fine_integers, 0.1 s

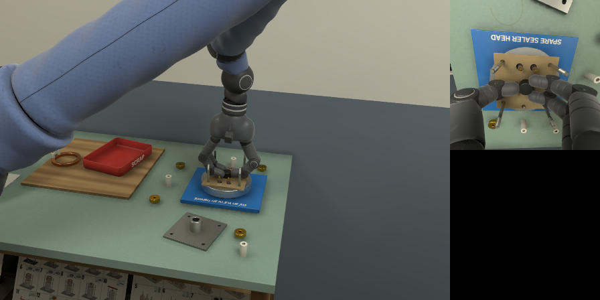R 428 -715 49, 2 5 -100, 36 93 6, 13, tips 0 -20 158, 15 15 159, -15 16 160. Base. Camera -600 -508 620, 89 -17 -43, -17 -98 4
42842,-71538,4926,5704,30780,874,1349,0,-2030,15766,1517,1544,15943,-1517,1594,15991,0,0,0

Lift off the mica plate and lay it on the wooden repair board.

42834,-71550,4937,5705,30776,869,0,0,-1433,15470,1517,1101,15743,-1517,1032,15698,2,-5,4
